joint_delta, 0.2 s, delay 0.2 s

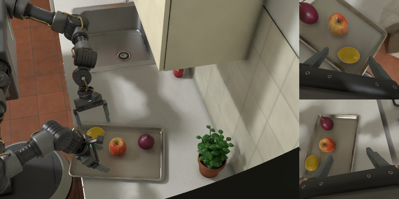R joints 66 97 -67 132 -58 -16 -62, 418 -497 150, 57 5 -82, 8 -100 0, 93. L joints 73 -17 -82 81 -62 -26 -85, 417 -278 89, 12 -58 -80, -98 -19 -1, 110. Torso joints 803. Camera 323 -1358 1510, 19 62 -76, 97 -24 5

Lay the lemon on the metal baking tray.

R523499483500493502501500 L631506554535427591605500 T499
